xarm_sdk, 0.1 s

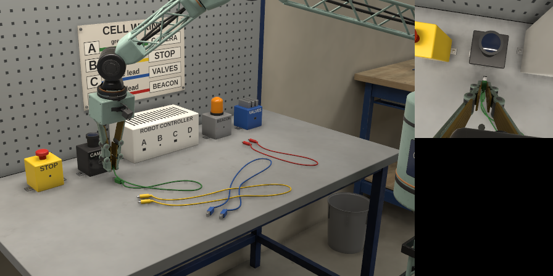R 804 -723 60, 0 -14 -99, -100 0 0, 14. Base. Camera 1589 652 711, -62 -71 -34, -75 66 0
arm.set_servo_cartesian([803.5, -722.5, 59.9, 179.8, -7.9, -89.8])
arm.set_gripper_position(67)
base.move(0.0, 0.0, 0.0)

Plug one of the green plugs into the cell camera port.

arm.set_servo_cartesian([804.7, -733.3, 58.9, 179.8, -7.9, -89.8])
arm.set_gripper_position(39)
